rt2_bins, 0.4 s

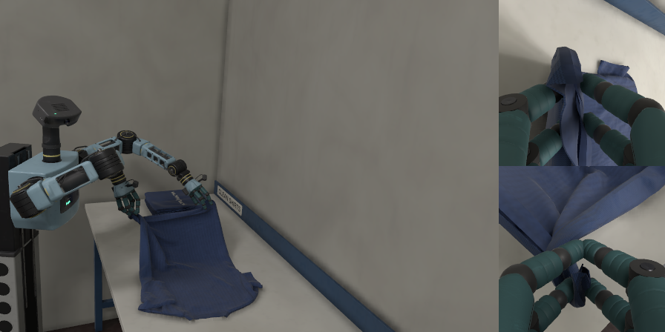R 337 105 1025, 42 -3 -91, -42 -89 -16, 0, tips 19 -4 131, 19 5 132, -19 7 131, -19 -9 133. L 635 252 1019, 68 -35 -64, 26 -70 66, 0, tips 19 4 131, 19 -11 133, -19 -7 132, -19 5 131. Base. Camera 721 -1617 1750, 5 96 -27, 100 -2 9

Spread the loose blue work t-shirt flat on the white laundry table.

0 125 136 101 130 137 134 255 128 128 128 128 128 128 128 128 128 128 128 128 126 134 102 122 129 125 255 128 128 128 128 128 128 128 128 128 128 128 128 128 128 128
